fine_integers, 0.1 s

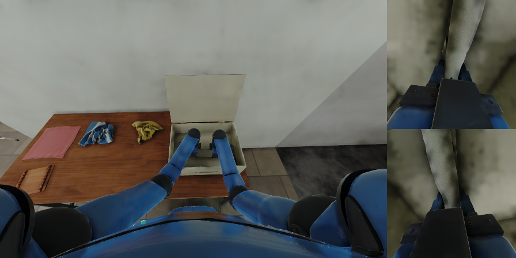R 499 -167 28, 0 0 -100, 100 -10 0, 39. L 515 -22 27, 0 0 -100, -100 10 0, 37. Base. Camera 104 -3 858, 60 -2 -80, -4 -100 0
49922,-16732,2796,-23244,-21115,48,3884,51464,-2217,2675,-21105,23256,57,3727,0,0,0

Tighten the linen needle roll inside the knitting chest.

49931,-16733,2776,-23259,-21125,23,3876,51448,-2211,2691,-21105,23252,52,3721,-5,5,1
